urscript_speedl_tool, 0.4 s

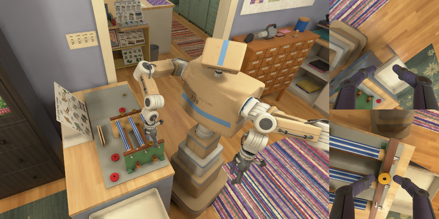R -52 916 688, 0 100 0, 62 0 -79, 37, tips 0 -27 146, 0 27 147. L 326 798 420, -13 99 -11, -17 -14 -98, 34, tips 0 26 146, 0 -25 147. Base. Camera 1116, 2 69 73, 100 -3 0

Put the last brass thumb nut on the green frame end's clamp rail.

speedl(in_tool([0.001, -0.001, -0.016, 0.00, 0.00, 0.02]), a=5) # right
rq_move(168) # right
set_thumb([0.000, 0.002, 0.000]) # right
set_index([0.000, -0.003, 0.000]) # right
speedl(in_tool([0.000, 0.000, 0.000, 0.00, 0.00, 0.00]), a=5) # left
rq_move(185) # left
set_thumb([0.000, 0.000, 0.000]) # left
set_index([0.000, 0.000, 0.000]) # left
set_base([0.000, 0.000, 0.000])
